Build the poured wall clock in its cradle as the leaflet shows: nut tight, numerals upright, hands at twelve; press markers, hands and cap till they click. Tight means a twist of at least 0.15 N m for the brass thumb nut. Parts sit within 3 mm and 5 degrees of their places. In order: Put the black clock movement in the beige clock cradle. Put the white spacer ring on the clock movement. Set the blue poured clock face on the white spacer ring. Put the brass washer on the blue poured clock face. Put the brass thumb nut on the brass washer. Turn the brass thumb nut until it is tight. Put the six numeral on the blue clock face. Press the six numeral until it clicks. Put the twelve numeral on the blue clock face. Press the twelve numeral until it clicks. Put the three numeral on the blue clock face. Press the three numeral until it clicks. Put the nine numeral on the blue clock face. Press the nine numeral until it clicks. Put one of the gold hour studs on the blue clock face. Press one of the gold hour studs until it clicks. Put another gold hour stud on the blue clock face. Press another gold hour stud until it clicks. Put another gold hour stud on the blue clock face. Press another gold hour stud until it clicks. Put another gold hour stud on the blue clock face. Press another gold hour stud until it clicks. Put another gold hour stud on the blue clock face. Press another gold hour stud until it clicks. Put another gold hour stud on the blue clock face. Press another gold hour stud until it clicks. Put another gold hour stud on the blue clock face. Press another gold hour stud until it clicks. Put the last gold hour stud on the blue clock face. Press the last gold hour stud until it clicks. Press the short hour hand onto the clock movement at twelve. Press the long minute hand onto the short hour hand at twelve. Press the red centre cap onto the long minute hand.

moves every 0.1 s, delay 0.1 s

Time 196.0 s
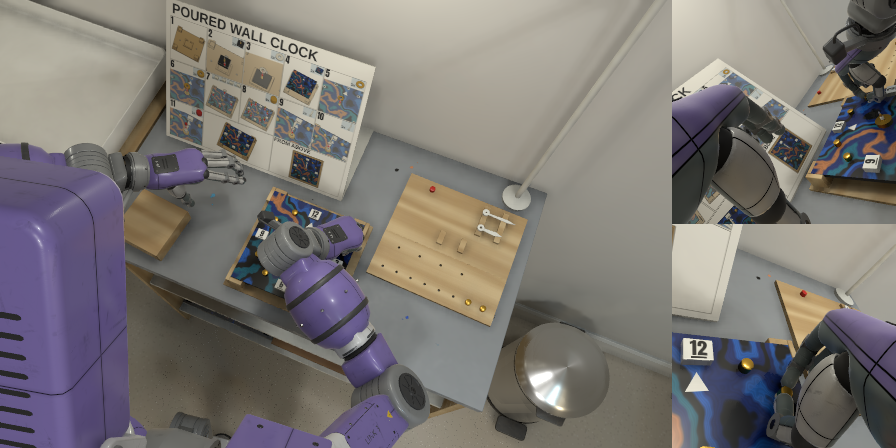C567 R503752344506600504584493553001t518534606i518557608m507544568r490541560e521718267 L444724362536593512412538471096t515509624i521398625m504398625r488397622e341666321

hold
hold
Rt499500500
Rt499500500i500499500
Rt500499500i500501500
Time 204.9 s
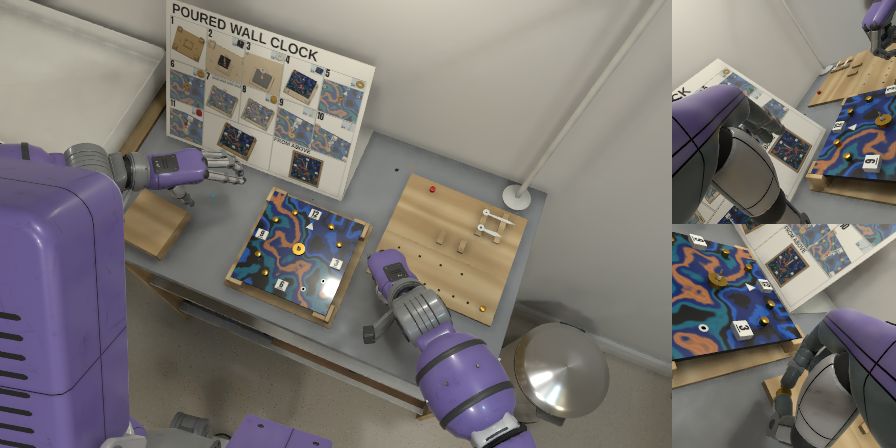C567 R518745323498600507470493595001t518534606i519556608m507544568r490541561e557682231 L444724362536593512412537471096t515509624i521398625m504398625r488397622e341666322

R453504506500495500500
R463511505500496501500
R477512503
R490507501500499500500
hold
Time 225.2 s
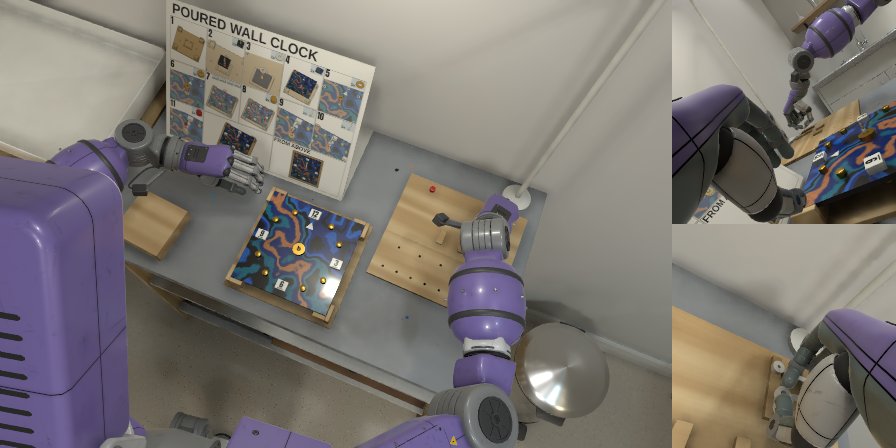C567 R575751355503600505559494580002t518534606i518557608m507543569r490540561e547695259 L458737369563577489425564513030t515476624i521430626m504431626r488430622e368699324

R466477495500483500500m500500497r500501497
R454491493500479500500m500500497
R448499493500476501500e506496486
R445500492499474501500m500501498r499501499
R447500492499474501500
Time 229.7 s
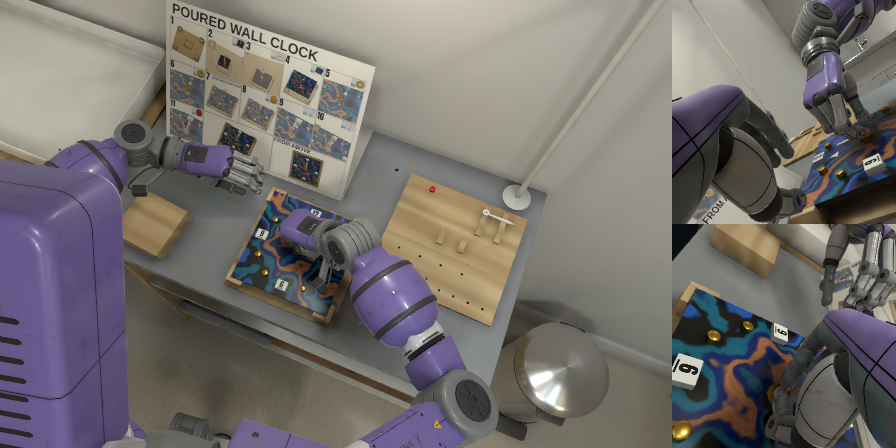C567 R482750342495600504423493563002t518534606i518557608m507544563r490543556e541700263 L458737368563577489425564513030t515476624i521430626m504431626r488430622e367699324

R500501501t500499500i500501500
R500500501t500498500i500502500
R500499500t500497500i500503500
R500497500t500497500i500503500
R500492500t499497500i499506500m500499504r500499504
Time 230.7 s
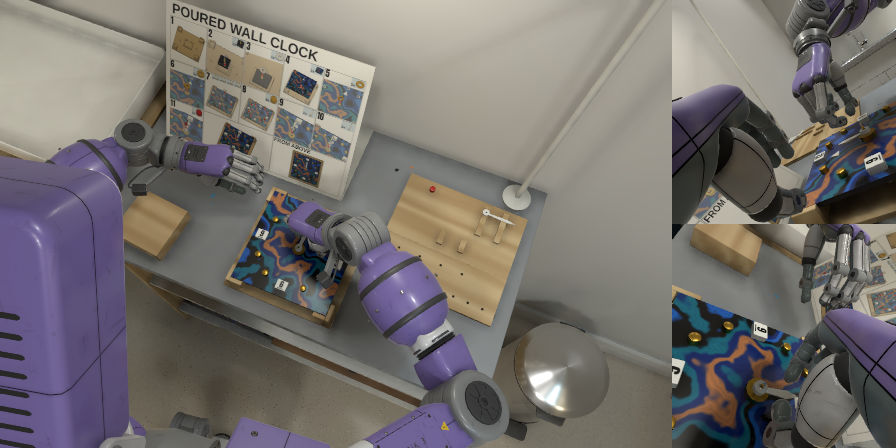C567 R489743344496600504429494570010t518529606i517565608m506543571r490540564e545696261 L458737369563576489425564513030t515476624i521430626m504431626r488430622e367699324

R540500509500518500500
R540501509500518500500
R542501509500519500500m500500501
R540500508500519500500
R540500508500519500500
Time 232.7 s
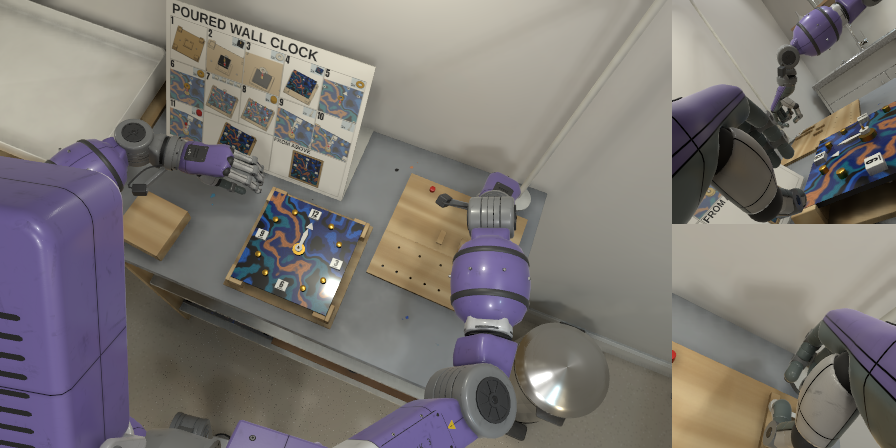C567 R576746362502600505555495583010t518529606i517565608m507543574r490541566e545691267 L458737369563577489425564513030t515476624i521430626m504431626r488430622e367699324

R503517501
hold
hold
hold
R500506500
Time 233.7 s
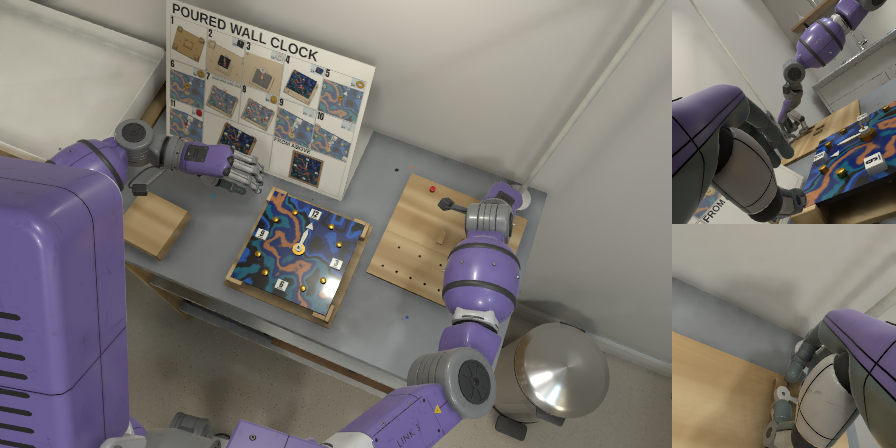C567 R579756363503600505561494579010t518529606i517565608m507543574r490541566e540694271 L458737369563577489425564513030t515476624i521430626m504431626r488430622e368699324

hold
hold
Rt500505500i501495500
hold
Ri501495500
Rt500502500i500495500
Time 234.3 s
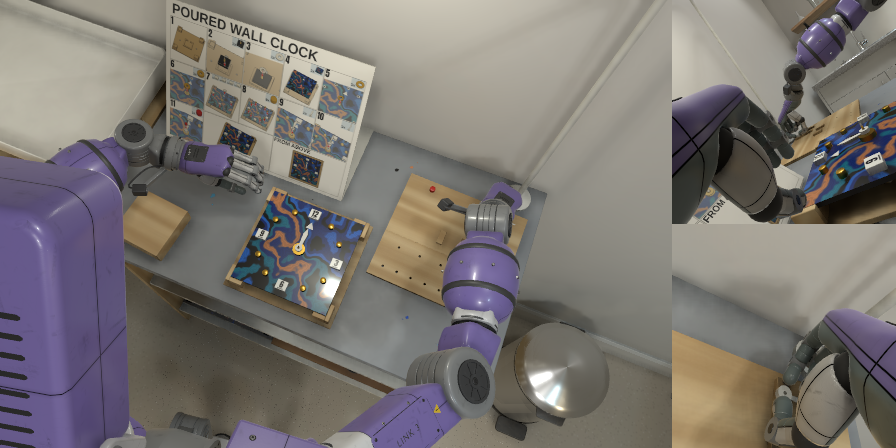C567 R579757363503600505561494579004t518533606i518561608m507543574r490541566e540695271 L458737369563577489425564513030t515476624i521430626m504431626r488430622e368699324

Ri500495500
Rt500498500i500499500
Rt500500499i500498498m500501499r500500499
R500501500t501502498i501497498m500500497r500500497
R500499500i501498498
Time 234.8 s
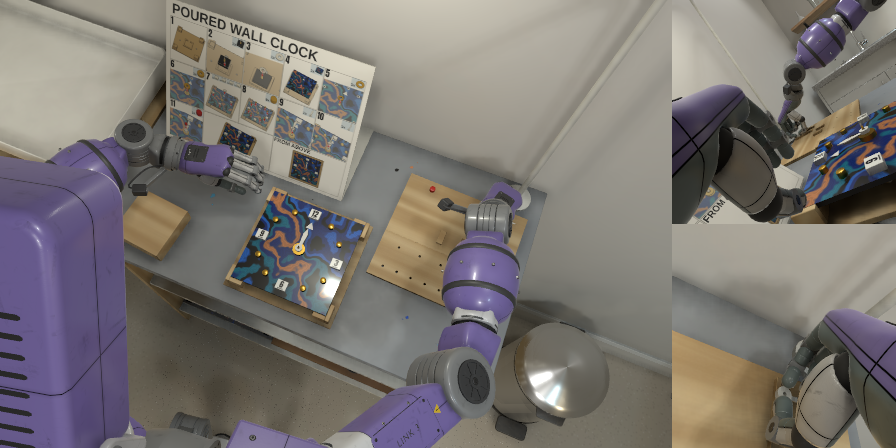C567 R579756363503600505561494579003t517533606i518557608m507543574r490541565e540694271 L458737369563577489425564513030t515476624i521430626m504431626r488430622e368699324

R500495500t500504499i500496499m500500497r500500497
R500490500i500496499m500500497r500500497
R500485501t500504498i501495498m500500497
R495479499500497500500t500506497i501494497m500500497r500501497
R487469497500492500500
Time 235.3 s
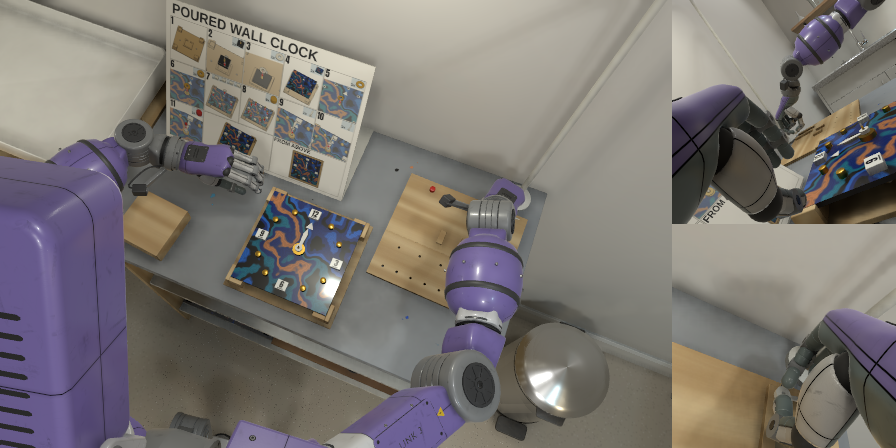C567 R579751363503600505561494579002t518534606i519557608m507543569r490541561e541693270 L458737369563577489425564513030t515476624i521430626m504431626r488430622e368699324

R477472494500487500500m500500497r500501497
R465484492500484500500e513495479
R458495491500482501500m500500497r500501498
R459500491500482501500
R460501491499481501500
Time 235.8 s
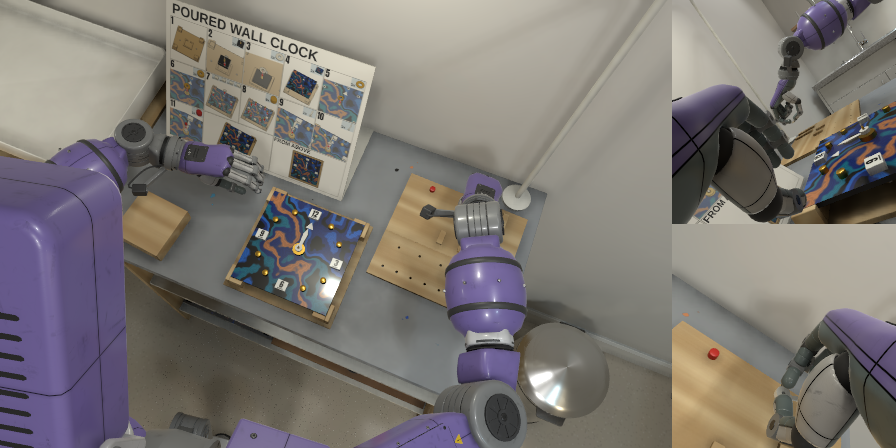C567 R563742360503600506537493593002t518534606i518557608m507543565r490542557e548691260 L458737369563576489425564513030t515476624i521430626m504431626r488430622e368699324

R461500491499481501500m500501499r500501499
R461501492500481501500
R460501492500481501500
R461501491500481500500
R462500491500481500500
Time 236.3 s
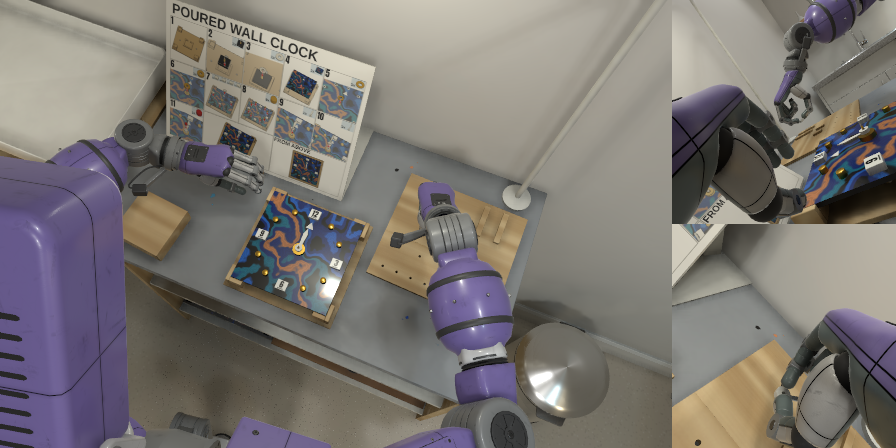C567 R541742355500600506503494600002t518534606i518557608m507544563r490544556e550691254 L458737369563576489425564513030t515476624i521430626m504431626r488430622e368699324

R462500492500482501500
R460500492499481501500e501499501
R461500492499481501500e500499503
R462500492500482500500e498501504
R461500491500482500500
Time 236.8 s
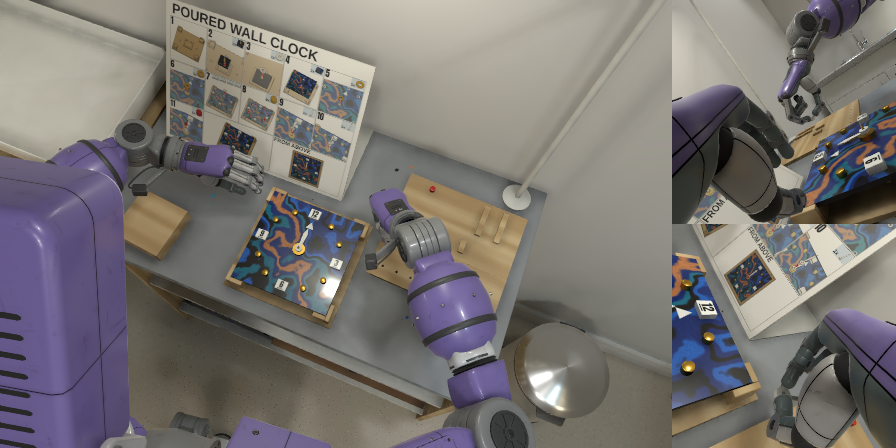C567 R520742350498600506468494595002t518534606i518557608m507544563r490544556e550692253 L458737369563577489425564513030t515476624i521430626m504431626r488430622e367699324

R461501491500481501500
R460500492500481501500
R460500492499481500500
R461500492499481500500
R461500491500481500500
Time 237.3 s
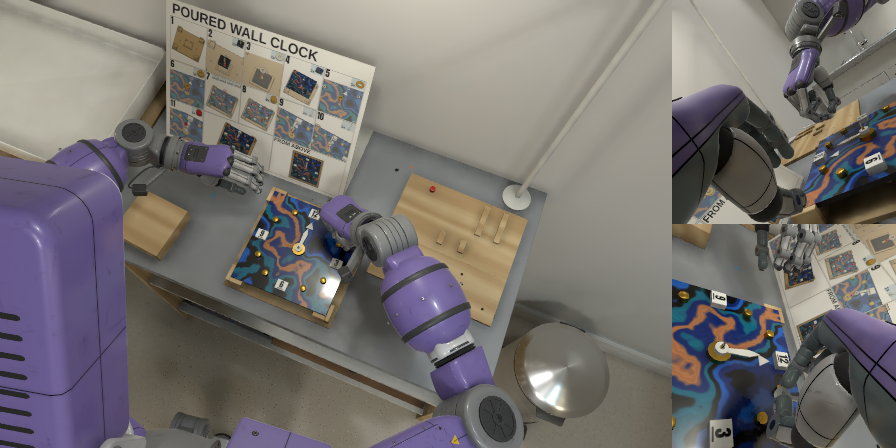C567 R498742346497600505437494577002t518534606i518557608m507544563r490544556e547694258 L458737369563577489425564513030t515476624i521430626m504431626r488430622e368699324

R465503492500483501500
R468508493500485501500
R477509496500489500500
R490506498
R499501500
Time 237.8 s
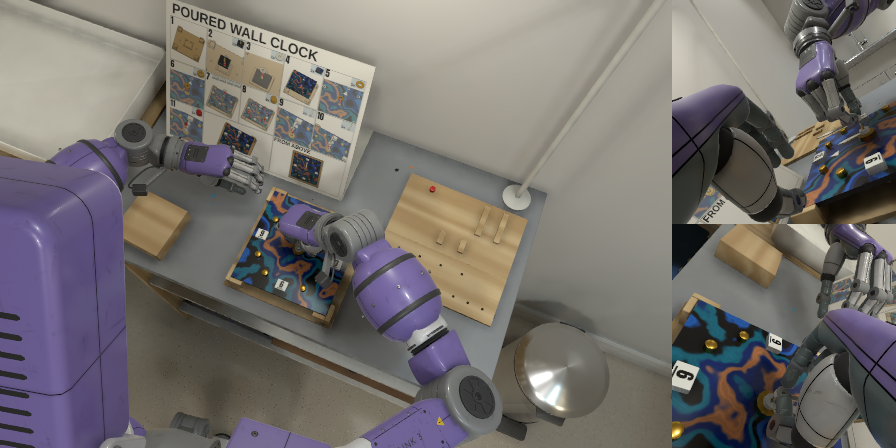C567 R482745342495600504419494558002t518534606i518557608m507544563r490544556e542698264 L458737369563577489425564513030t515476624i521430626m504431626r488430622e368699324

hold
hold
R501501500498505505500t501511494i502489494m500500501r500499501
R501503501497508508500t502518489i504483489
R501504501498506506500t503522486i505479486
R500504500i505479485m500501499
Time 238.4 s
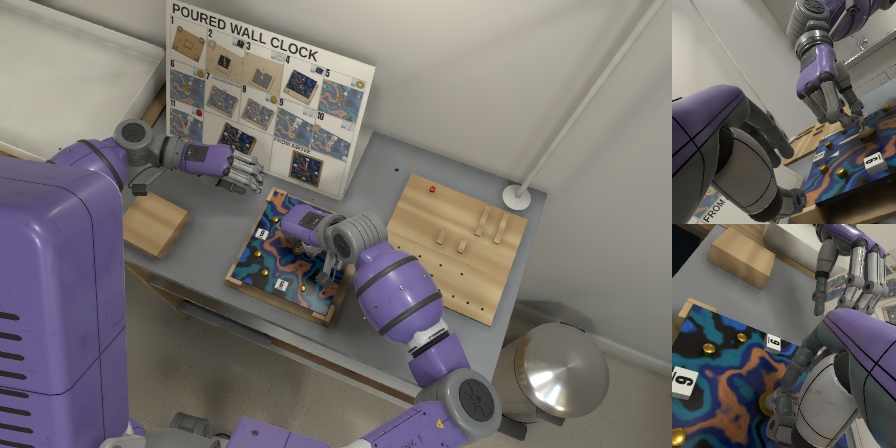C567 R482745342489599502423490563002t518534607i518557608m507544564r490543557e542699263 L458737369563577489425564513030t515476624i521430626m504431626r488430622e368699324

R500504500t503523485r500500499
R500505500
R500506500
R500505500
R500504500
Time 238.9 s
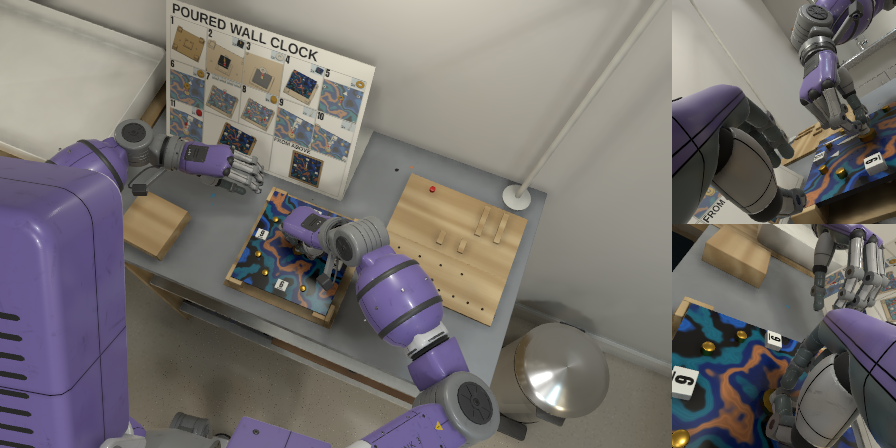C567 R482748342487599502425489565002t518534607i518556609m507545563r490543556e542700262 L458737369563577489425564513030t515476624i521430626m504431626r488430622e368699324

hold
hold
R500504500500499500500
R500504500500498500500
R500506500
R500509500500499499500
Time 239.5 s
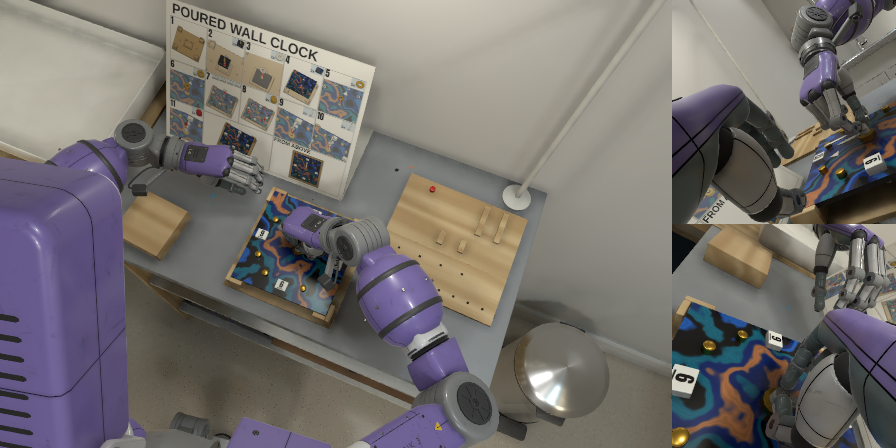C567 R482748342487599502424489564002t518534607i518557608m507545563r490543556e542700262 L458737368563577489425564513030t515476624i521430626m504431626r488430622e368699324

R500510500
R500511500
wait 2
R500506500t501512494i502488494
R500503500t500500501i500499500
R500501500t500499500i500501500e502497501
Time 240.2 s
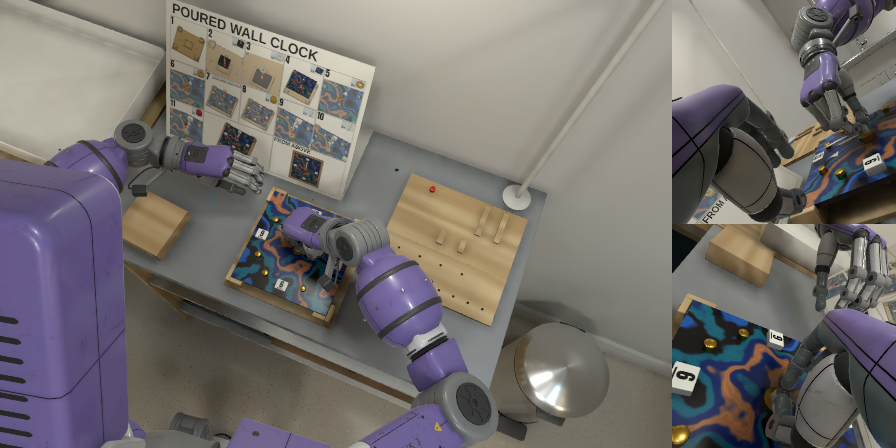C567 R482748342488599502423489563002t518534607i518557608m507545563r490543556e541700262 L458737368563577489425564513030t515476624i521430626m504431626r488430622e368699324

R500500500t500498500i500502500
R500499500t500497500i500503500
R500496500t500497500i499503500
R500492500t500495500i499507500m500499504r500499504
R502489501500501500500t499498500m500498507r500498506
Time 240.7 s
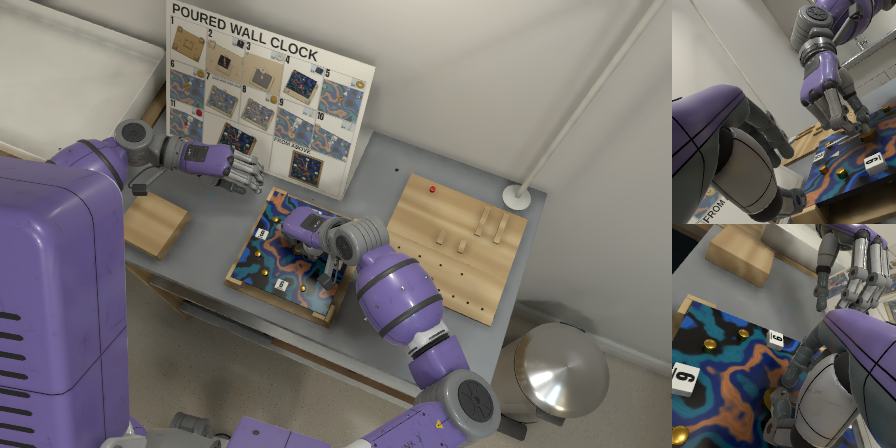C567 R482748342488599502423489563007t518530607i518559608m507545563r490543556e542699263 L458737369563577489425564513030t515476624i521430626m504431626r488430622e367699324

R515489508499507500500m500498507r501497507
R530491515499513499500m500500506r500499505
R537495518500517499500m499500504r500500504
R539498520500518499500m499500503
R541501520499519499500m500500502r500500502
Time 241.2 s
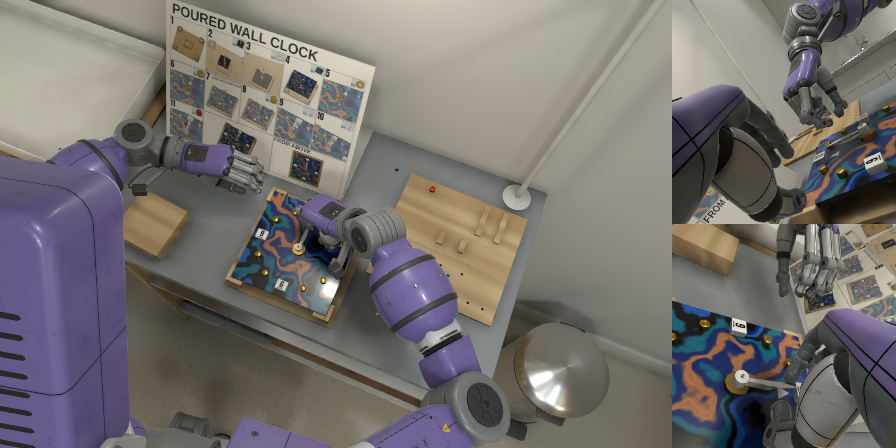C567 R493743348489599503435491575011t517528607i517565608m506544572r490540564e545696262 L458737369563577489425564513030t515476624i521430626m504431626r488430622e367699324

R541500521500519498500
R540500520500518498500
R540500520500518498500
R539501520500519498500
R539500521500519498500
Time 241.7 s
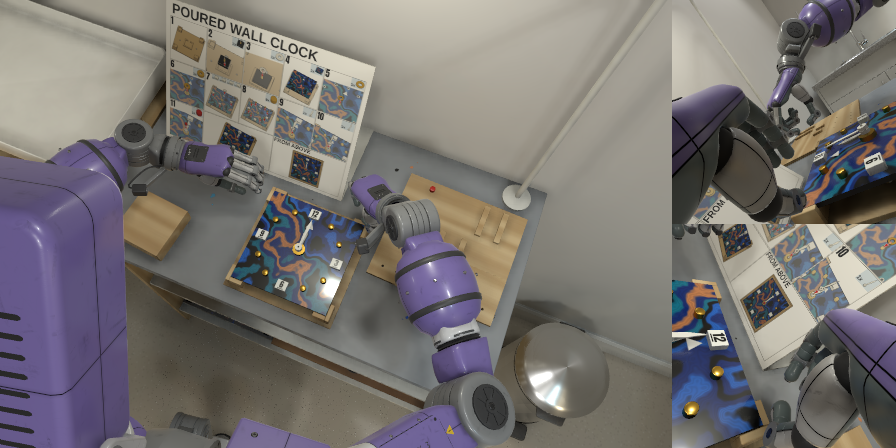C567 R515743359493600505464493593011t517528607i517565608m507543574r490540566e545694262 L458737369563577489425564513030t515476624i521430626m504431626r488430622e367699324

R540500520499518498500e497494512
R540500520499518498500e496494513
R541500521500519498500e494495516
R540502521500519498500
R537506520500516498500
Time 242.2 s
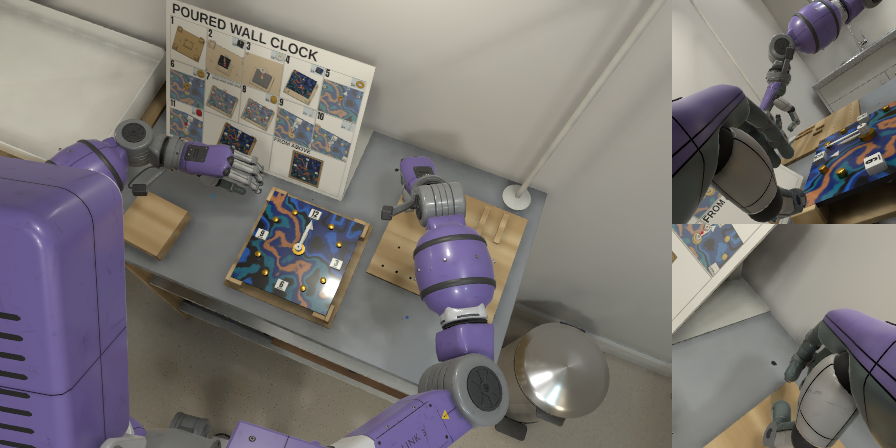C567 R538743370497600505499495600011t517528607i517565608m507543574r490540566e543692269 L458737369563577489425564513030t515476624i521430626m504431626r488430622e367699324

R534512518500513498500
R523519512500510498500
R511523505500507499500
R503516502500504499500
R500506501
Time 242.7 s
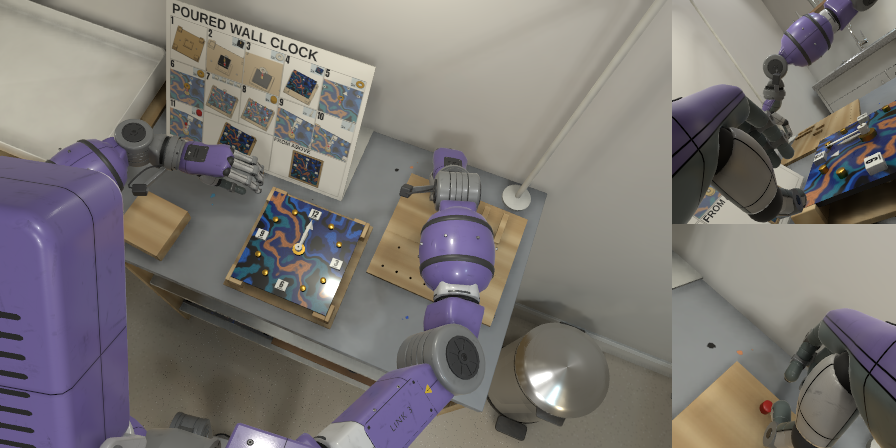C567 R552750377500600505521496598011t517528607i517565608m507543574r490540566e536692279 L458737369563577489425564513030t515476624i521430626m504431626r488430622e367699324

hold
hold
R500510500
R500518500
R500517500
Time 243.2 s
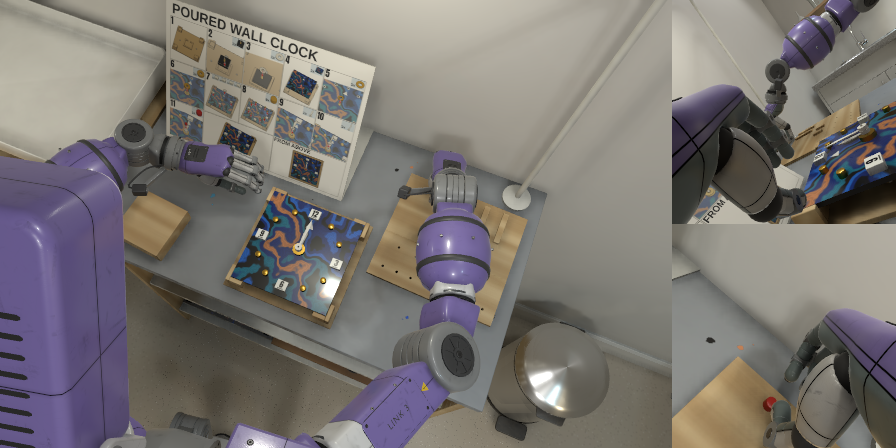C567 R553753378501600505522495597011t517528607i517565608m507543574r490540566e535693280 L458737369563577489425564513030t515476624i521430626m504431626r488430622e367699324

R500510500
hold
hold
hold
Rt500505500i500494500
hold
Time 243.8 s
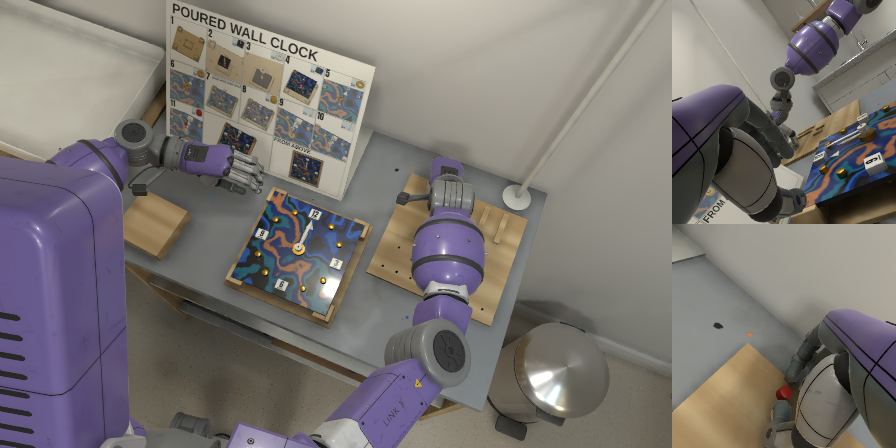C567 R553758378501600505522495597011t517528607i517565608m507543574r490540566e533695281 L458737369563577489425564513030t515476624i521430626m504431626r488430622e367699324

Ri501494499
Ri501494499
Rt500501500i501494500
Rt500502499
Rt500500499i500499499
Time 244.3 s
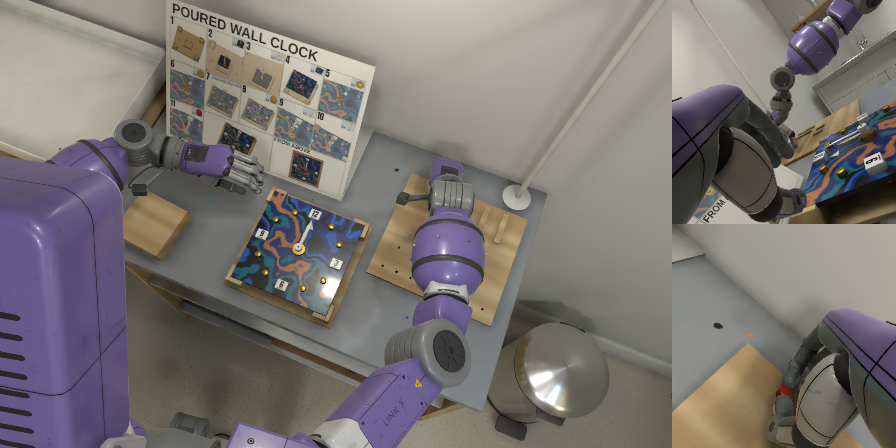C567 R553758378501600505522495597002t517533607i519557608m507543574r490540566e533695281 L458737369563577489425564513030t515476624i521430626m504431626r488430622e367699324

Rt500502498i500499498m500500497r500500497
R500499500t501502498
R500495500t501504498i501496498m500500497r500500497
R500490500m500500497r500500497
R500486500t500502499m500500497
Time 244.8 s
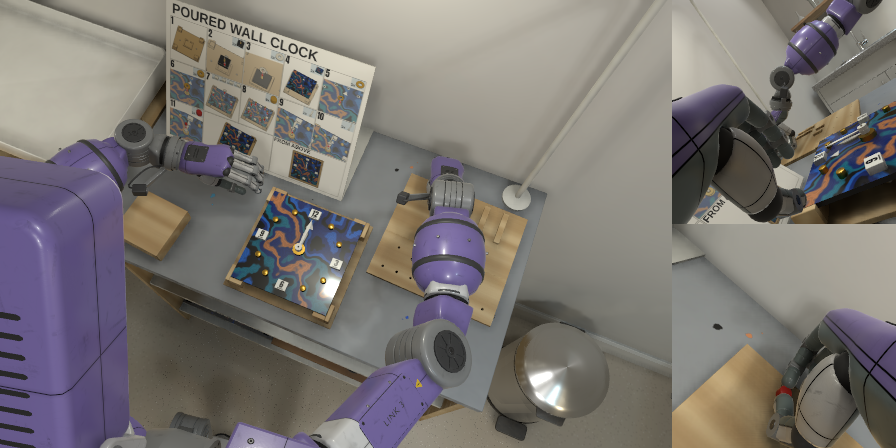C567 R553757378501600505522495597001t518534606i519556608m507544571r490540563e533694280 L458737369563577489425564513030t515476624i521430626m504431626r488430622e367699324

R497478498m500500497r500500497
R491468495500499500500m500500497r500501498
R481469490500498500500
R467480483500498500500e517498478
R458492478500497500500
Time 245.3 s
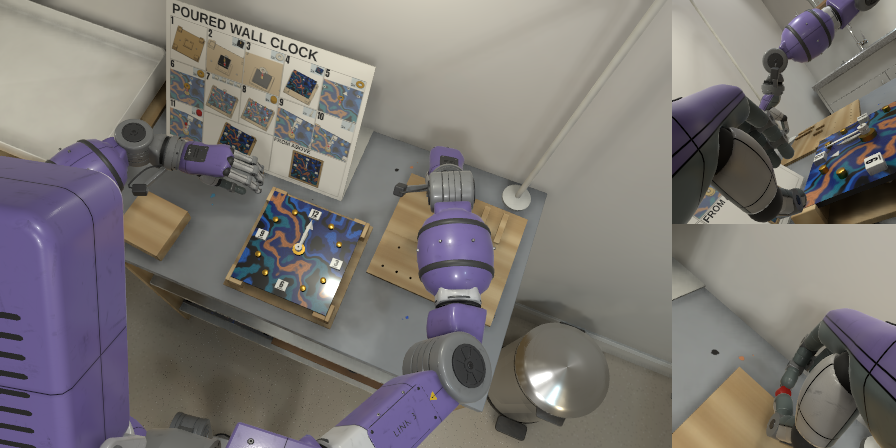C567 R548744375501600505521495598001t518534606i519556608m507544567r490541559e539692275 L458737369563576489425564513030t515476624i521430626m504431626r488430622e368699324

R454498476500496501500
R453500476499496501500
R453501476499497501500
R452501475499497501500
R452501475499496500500
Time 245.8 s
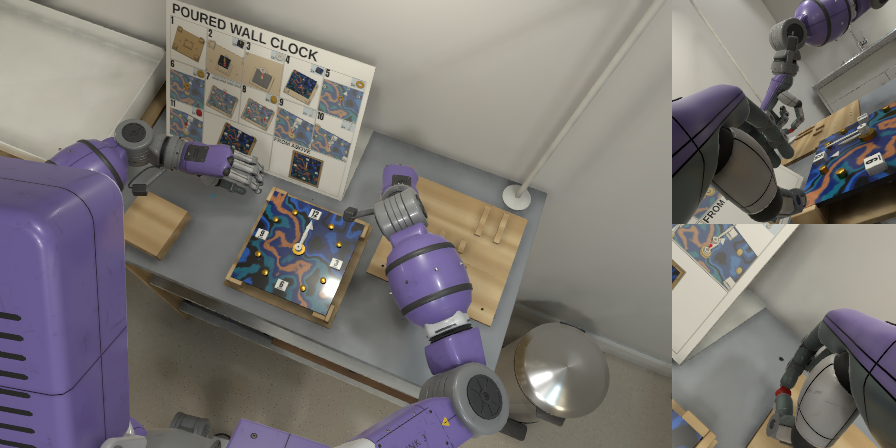C567 R524742363501600506516494599001t518534606i519556608m507544566r490541559e544695265 L458737369563576489425564513030t515476624i521430626m504431626r488430622e367699324

R452501476500496500500
R453501477500497501500
R453500476499497501500e494508501
R453500476499496500500
R458504479500496500500
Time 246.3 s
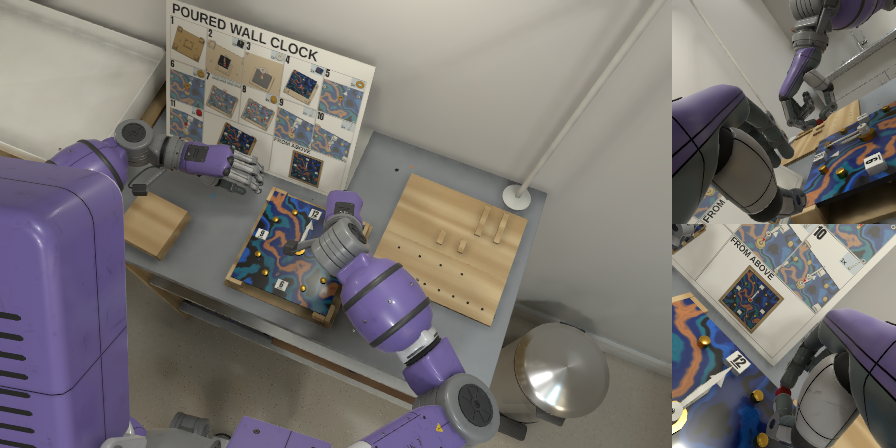C567 R499742350500600506510494599001t518534606i519556608m507544566r490541559e542700262 L458737369563577489425564513030t515476624i521430626m504431626r488430622e367699324

R464510481499497500500
R477509488
R489505494
R497501499
hold
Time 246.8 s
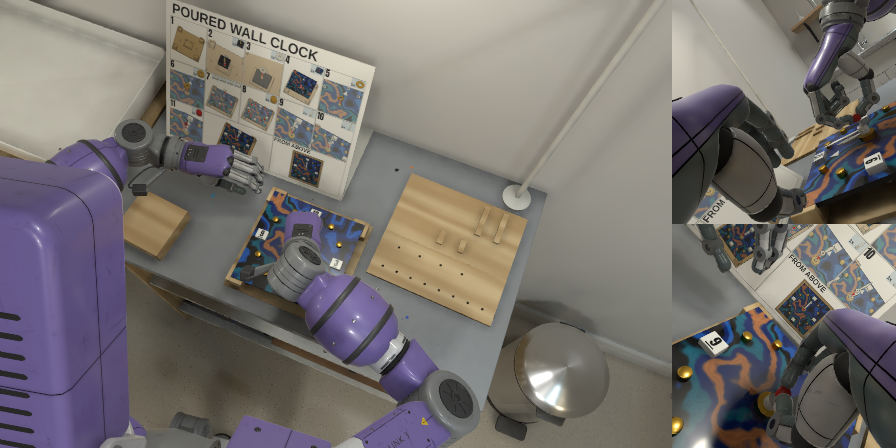C567 R483745342500600505506495600001t518534606i519556608m507544566r490541559e537706263 L458737369563577489425564513030t515476624i521430626m504431626r488430622e367699324

hold
R501501501
R501503501
R501504501
R500504500
R500504500
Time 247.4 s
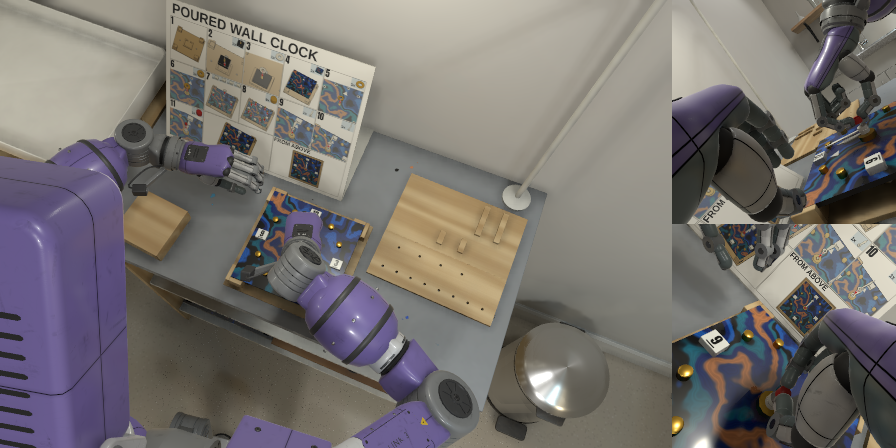C567 R483746342500600505506495600001t518534606i519556608m507544566r490541559e537706263 L458737369563577489425564513030t515476624i521430626m504431626r488430622e367699324

R500503500
R500502500
hold
hold
Rt500504499i501494497r500501500
R500502500t501511496i502488493
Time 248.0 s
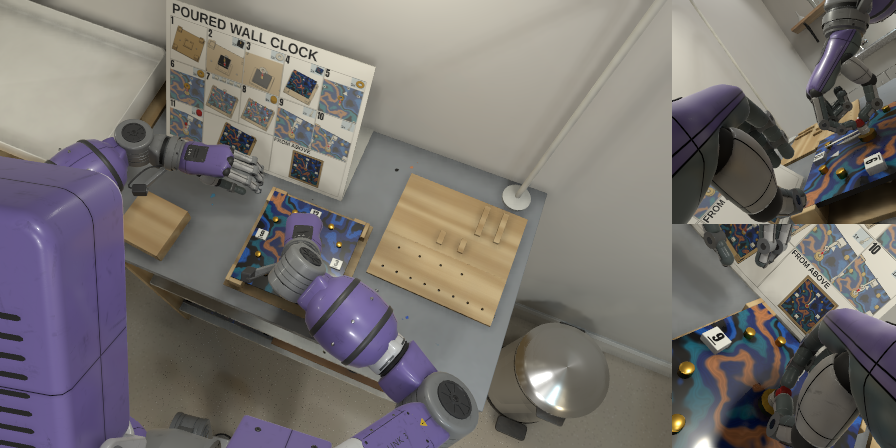C567 R483747342500600505506495600001t518534606i519556608m507544566r490541559e536707262 L458737369563577489425564513030t515476624i521430626m504431626r488430622e367699324

R500505500t502518490i504482487r500501499
R500508500t503521488i504480485m500501498r500501498
R500509500500500500500
R500510500m500501498r500501498
Rm500501498
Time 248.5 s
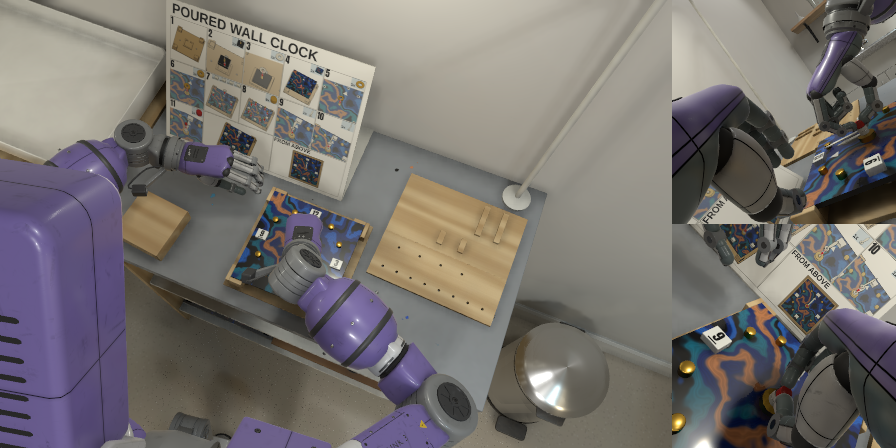C567 R483747342500600506505494600001t517534606i519556607m507545564r490543557e536707262 L458737368563577489425564513030t515476624i521430626m504431626r488430622e367699324

Rt503522487i504480487
hold
hold
R500505500t501512494i502489494 Lt500506501i500494500m500494500r500494500
R500502500t500499500i500499500 Lt500508501i500492500m500491500r500492500
R500500500i500501500 Lt500507500r500493500
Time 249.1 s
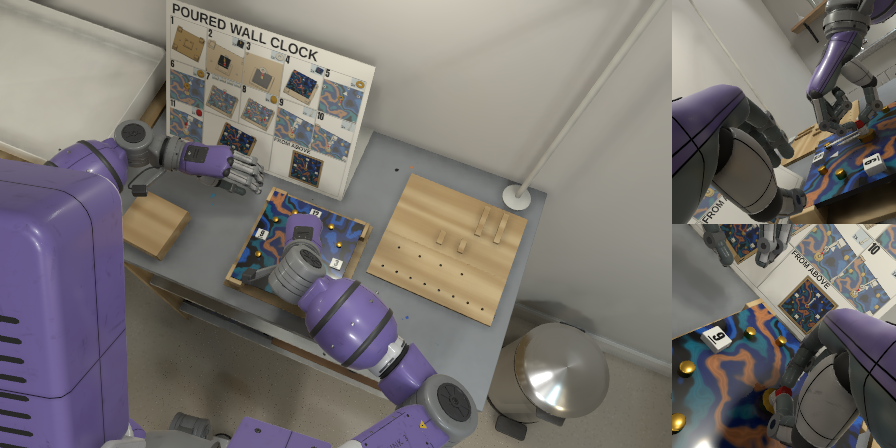C567 R483747342500600506505494600001t517534606i519556607m507545563r490543556e536707262 L458737368563577489425564513032t515477624i521429626m504430626r488429622e367699324

R500499500t500498500i500502500
R500498500t500497500i500503500
R500496500t500497500i500503500 L499499499500499501500
R500493500t500492501i499510500m500499504r500498503 L494495496500496503500
R501488500t499489501i498514500m500498507r500499505 L488491492500492506500
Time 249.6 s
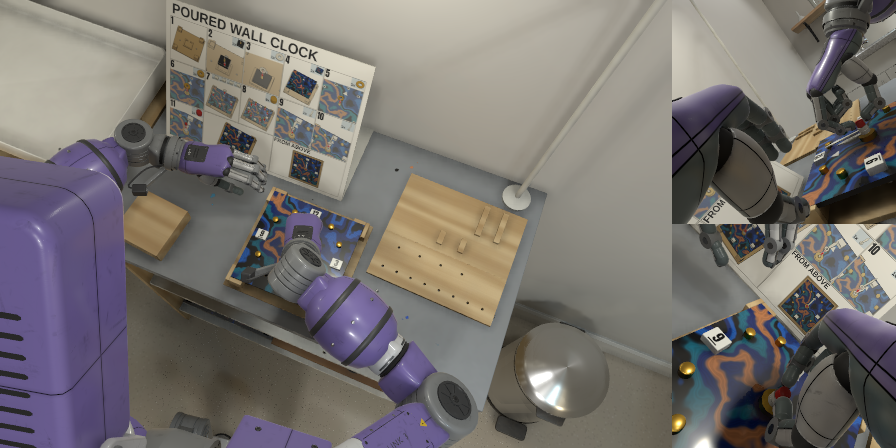C567 R483746342500600505505495600006t517531606i519559607m507545563r490543556e536707262 L458736369563577489424564513047t515484624i521422626m504422626r488422622e367699324

R500478500500499500500t498486502i497516500m500498507r500499505e505489506 L486488489500489507500
R501470499501498500500t498491501i498511500m500500506r500499505e508486506 L486487488500489506500
R508468495503496500500t499496500m500500505r500499504e514484497 L487487489499489506500
R515471490504493501500r500499504 L487487489499489507500
R525478484506491502500 L487487489499490507500
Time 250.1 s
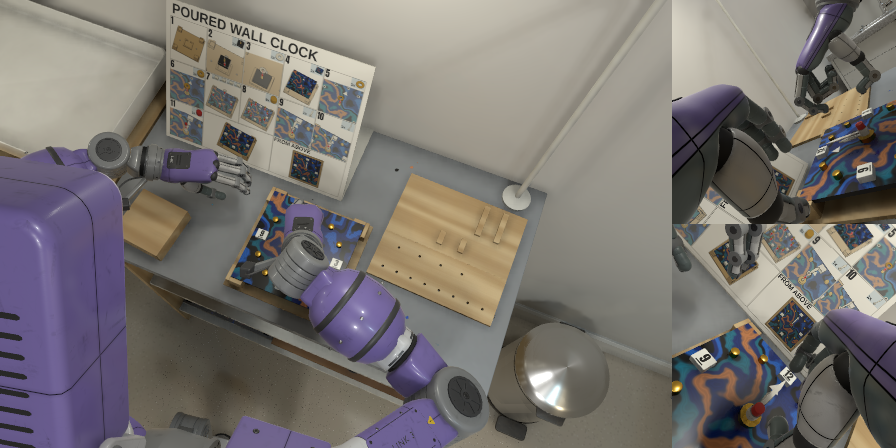C567 R485734341500600508502492600030t515516608i516577608m507544572r490541564e540701263 L450731364554584500416554497047t515484624i521422626m504422626r488422622e349691319

R534485478507488502500 L487487489499490507500
R538491474508486502500 L487488489499489507500
R539492474509485502500 L486487489500489507500
R538492475510485503500 L486487489499490507500
R536492476510486503500 L488488490499490506500
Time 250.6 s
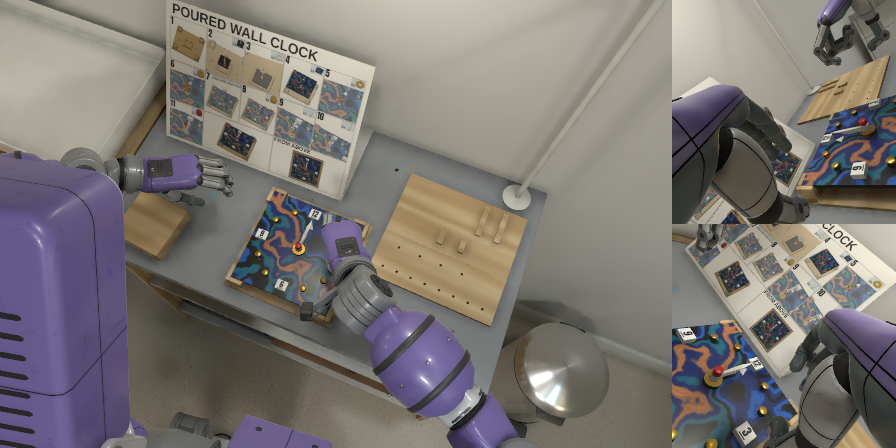C567 R502726330494598521480479596029t515516607i516578608m507543574r490541566e556685237 L443724358542590509412543480047t515484624i521422626m504422626r488422622e338674317

R529494481507489502500 L493493494499493504500
R521496487505493501500 L497498498e498493499
R515497491504494501500
R514498491503494501500
R514497491503494501500
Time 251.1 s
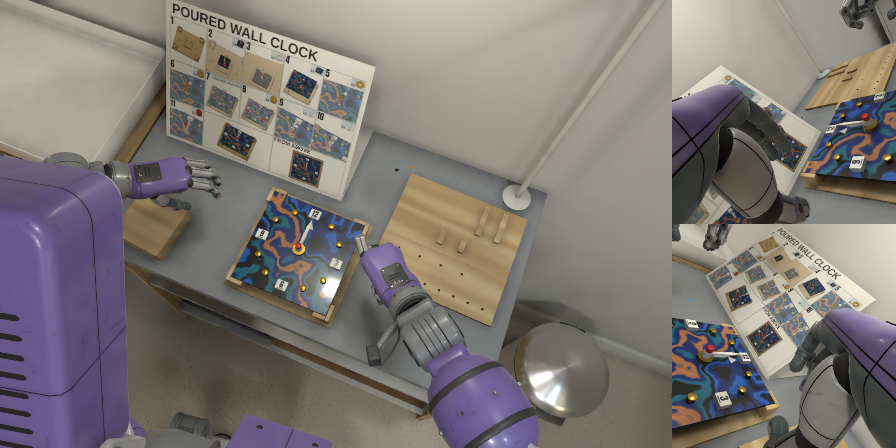C567 R515722321486594531464466587029t515516607i516578608m507543574r490541566e559665220 L439721356536593512412538470047t515484624i521422626m504422626r488422622e335667315

R511497494503497501500
hold
L500500500
hold
hold
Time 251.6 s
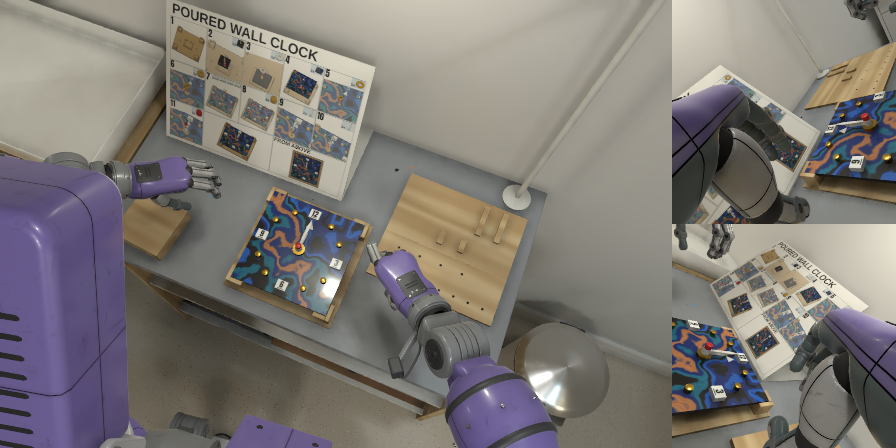C567 R519721319484592534460462583029t515516607i516578608m507543574r490541566e559661217 L439721356536593512412537471047t515484624i521422626m504422626r488422622e335667316

hold
hold
hold
hold
hold
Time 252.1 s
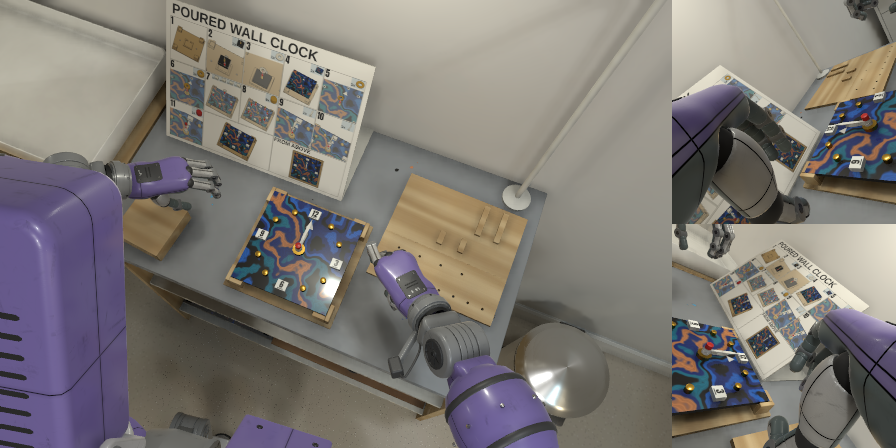C567 R519721319484593534460462584029t515516607i516578608m507543574r490541566e559661217 L439721356536593512412537471047t515484624i521422626m504422626r488422622e335667316

hold
hold
hold
hold
hold
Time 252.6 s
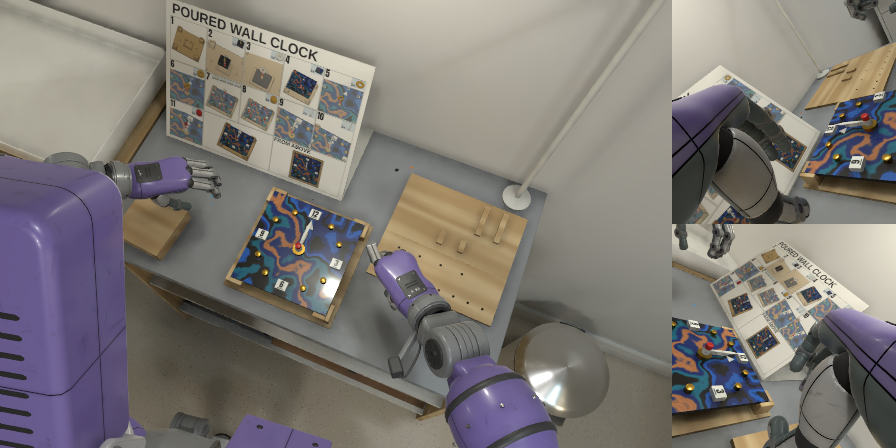C567 R519721319484593534460462584029t515516607i516578608m507543574r490541566e559661217 L439721356536593512412537471047t515484624i521422626m504422626r488422622e335667316

done
